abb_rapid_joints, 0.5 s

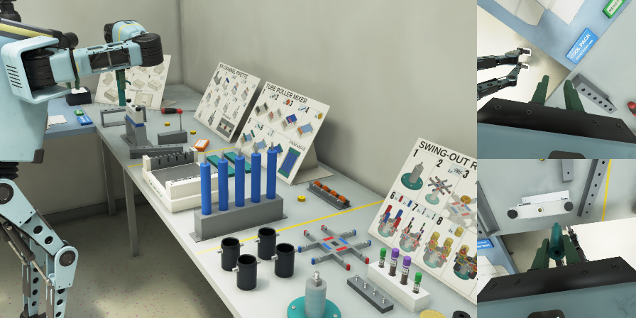R joints 115 30 -87 110 -83 94 -84, 424 -99 1061, 1 0 -100, -27 -96 0, 26. L joints 95 57 -75 118 86 -98 -29, 418 267 993, -1 1 -100, 100 1 -1, 30. Torso joints 468. Base. Camera -666 -1689 1508, 69 61 -38, 66 -75 0
T_ROB_R: MoveAbsJ [114.9,30.5,-87.0,110.1,-83.0,94.1,-84.1], vmax, fine, tool0;
T_ROB_R: g_MoveTo 25.6;
T_ROB_L: MoveAbsJ [94.8,56.9,-74.7,118.3,85.7,-97.6,-29.0], vmax, fine, tool0;
T_ROB_L: g_MoveTo 30.3;
Set_torso [468.4];
Set_base [0.0,0.0,0.0];

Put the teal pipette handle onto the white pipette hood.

T_ROB_R: MoveAbsJ [114.5,24.5,-87.0,95.5,-85.2,94.8,-96.0], vmax, fine, tool0;
T_ROB_R: g_MoveTo 0.4;
Set_base [0.1,-0.2,0.0];
